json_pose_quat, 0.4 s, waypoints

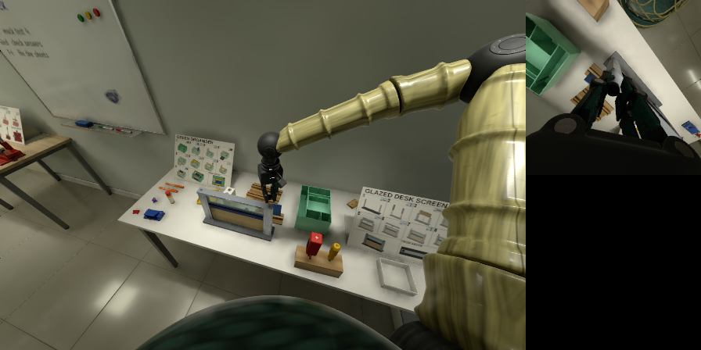R 597 -103 299, 0 0 -100, -9 100 0, 19. Base. Camera 133 -12 825, 74 -10 -66, -14 -99 0
{"arm": {"position": [0.597, -0.103, 0.299], "rotation": [0.000, -0.046, 0.999, -0.002], "gripper": 0.019}, "base": [0.000, 0.000, 0.000]}

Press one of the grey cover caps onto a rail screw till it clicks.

{"arm": {"position": [0.597, -0.105, 0.263], "rotation": [0.000, -0.046, 0.999, 0.003], "gripper": 0.000}}
